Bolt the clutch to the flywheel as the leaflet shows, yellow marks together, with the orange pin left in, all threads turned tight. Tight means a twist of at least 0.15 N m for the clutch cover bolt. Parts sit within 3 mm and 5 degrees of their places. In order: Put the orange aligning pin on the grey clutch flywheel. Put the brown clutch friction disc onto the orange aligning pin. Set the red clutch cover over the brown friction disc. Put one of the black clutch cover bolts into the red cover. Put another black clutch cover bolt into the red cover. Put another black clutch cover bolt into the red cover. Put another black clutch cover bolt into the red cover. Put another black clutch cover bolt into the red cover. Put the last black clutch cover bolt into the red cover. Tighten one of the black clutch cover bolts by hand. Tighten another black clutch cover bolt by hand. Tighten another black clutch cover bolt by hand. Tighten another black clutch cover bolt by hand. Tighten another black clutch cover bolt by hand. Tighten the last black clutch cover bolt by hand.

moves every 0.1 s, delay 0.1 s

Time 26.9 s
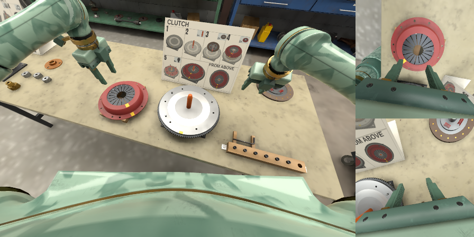C561 R582595339510594532596500471061e626554269 L428588347500600500528500596060e384544290

R563506519509500497500
R561508524510500497500
R559510529510500497500
R556512533510500497500
R553513537510500497500
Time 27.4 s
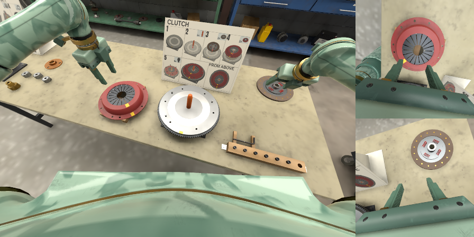C561 R614600352514587547596500472061e631553259 L428588347500600500528500596060e384544290

R551514540510501497500
R549514540509501497500
R546514538509500497500
R539516533508500498500
R527521523506501499500
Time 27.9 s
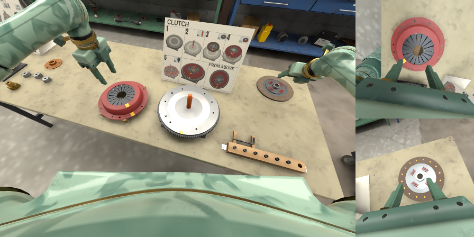C561 R637607370518579558596500472061e627559265 L428588347500600500528500596060e384544290

R514524514504501499500
R504525506
R499520502
R498511500
hold
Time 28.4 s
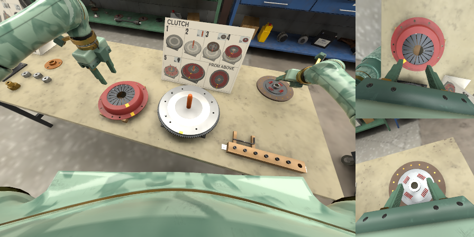C561 R643618375519577562596500471061e622564271 L428588347500600500528500596060e384544290

R499500500
hold
hold
R499507503499500500500
R499514506
R498517507499499500500
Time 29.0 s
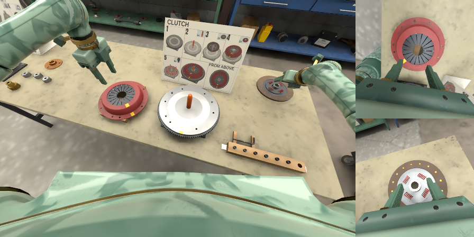C561 R643620376519577561596500471061e621565272 L428588347500600500528500596060e384544290

R499516505499499500500
R499514502499500500500
R500511500
R500507500
hold
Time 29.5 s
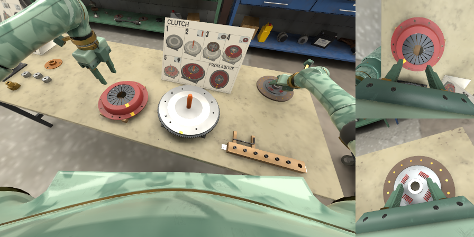C561 R642628378518578560596499472061e615568277 L428588347500600500528500596060e384544290

hold
R500499499500500500460
R500499499500500500460
R500499500500500500460
R500499500
hold
R500499499500500500460
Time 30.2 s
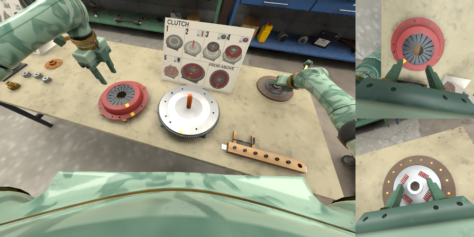C561 R642628378518578560596499472041e615568277 L428588347500600500528500596060e384544290

R500499499500500500490
R500499499500500500490
R500499499500500500490
hold
R500497500
R500487499
R499475499
R498464499e514485491
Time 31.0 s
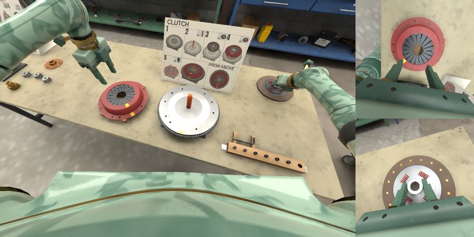C561 R642626377518579559596499472038e617567275 L428588347500600500528500596060e384544289

R495460495e516484489
R487462488e518486481
R478466482e520487476
R470471475e520487473
R465473470e519486472
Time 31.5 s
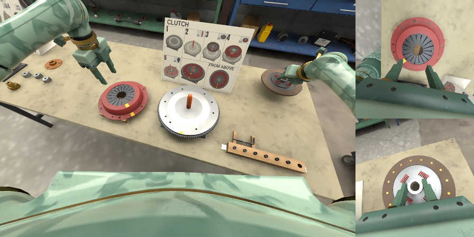C561 R637611373519578559596499471038e624561269 L428588347500600500528500596060e384544290

R462472468e516484474
R461474467e513484479
R460474469e510485483
R459476470e508487487
R457476472
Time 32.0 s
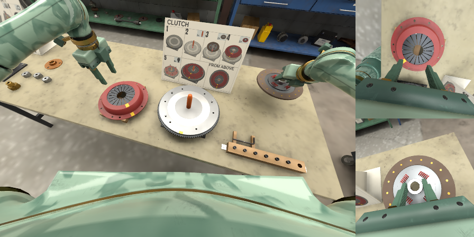C561 R618599358519578559596499471038e632554257 L428588347500600500528500596060e384544290

R456478474
R453479476
R451483478
R449485482
R447487484
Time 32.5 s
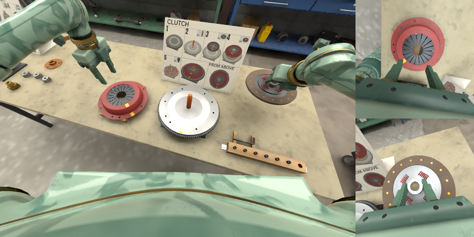C561 R593589343519578559596499471038e631554259 L428588347500600500528500596060e384544290

R446489487502499500500
R446491490
R445493492
R444494493
R444495494
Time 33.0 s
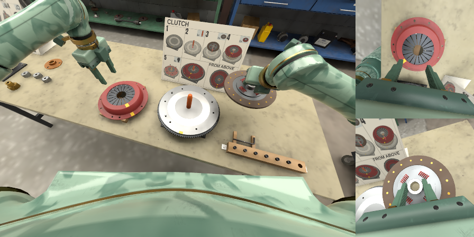C561 R566586337519578560596499471038e618561278 L428588347500600500528500596060e384544290

R444495494
R444495494502499500500e458489541
R444495494e458473541
R445495493e457460539
R447496493e453454535
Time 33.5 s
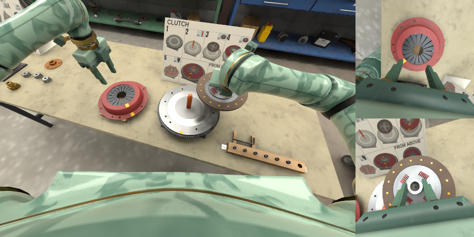C561 R540586335519577561596499471038e600557296 L428588347500600500528500596060e384544290

R450496493e452455528
R456498494e454464519
R465500495501500500500e463480512
R475502496e475494507
R487502497e487500503
